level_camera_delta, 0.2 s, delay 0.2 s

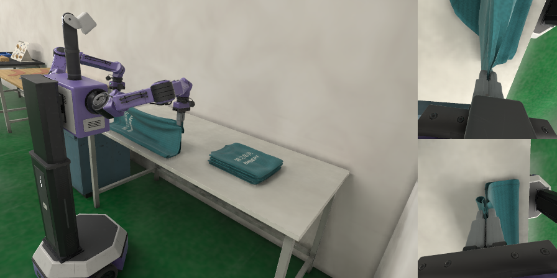R -118 512 1442, -5 100 -7, -62 -8 -78, 7. L -594 514 1821, -5 100 -7, -63 -9 -78, 5. Base. Camera 696, 3 38 92, 100 -9 0

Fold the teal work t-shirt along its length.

R519537523498500502499 L519536523499500502495 B500500500
